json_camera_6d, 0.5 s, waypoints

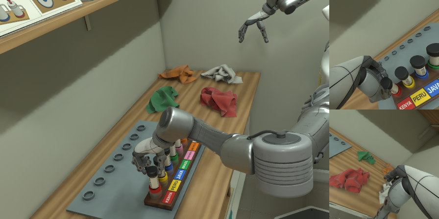R 435 -340 1521, 12 87 49, -86 -15 48, 104, tips 9 -10 133, 25 112 135, 7 113 135, -11 113 131. L -41 195 1007, 12 86 49, 93 8 -37, 32, tips 14 -26 134, 26 -73 135, 7 -74 135, -11 -46 60. Base. Camera 1602, -12 -86 -49
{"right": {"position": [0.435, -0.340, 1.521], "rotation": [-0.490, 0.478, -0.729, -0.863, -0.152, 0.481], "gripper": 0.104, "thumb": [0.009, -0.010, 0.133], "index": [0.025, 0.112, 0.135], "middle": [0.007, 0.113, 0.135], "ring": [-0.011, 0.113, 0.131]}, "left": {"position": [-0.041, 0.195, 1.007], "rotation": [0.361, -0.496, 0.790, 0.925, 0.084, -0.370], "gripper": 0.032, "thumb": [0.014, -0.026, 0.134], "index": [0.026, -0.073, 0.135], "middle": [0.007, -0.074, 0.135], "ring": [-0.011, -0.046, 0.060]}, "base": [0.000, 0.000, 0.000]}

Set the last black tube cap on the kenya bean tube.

{"right": {"position": [0.435, -0.340, 1.521], "rotation": [-0.490, 0.478, -0.729, -0.863, -0.152, 0.481], "gripper": 0.104, "thumb": [0.009, -0.010, 0.133], "index": [0.025, 0.112, 0.135], "middle": [0.007, 0.113, 0.135], "ring": [-0.011, 0.113, 0.131]}, "left": {"position": [-0.041, 0.193, 1.006], "rotation": [0.361, -0.496, 0.790, 0.925, 0.083, -0.370], "gripper": 0.040, "thumb": [0.014, -0.020, 0.134], "index": [0.026, -0.079, 0.135], "middle": [0.007, -0.079, 0.135], "ring": [-0.011, -0.046, 0.062]}, "base": [0.000, 0.000, 0.000]}
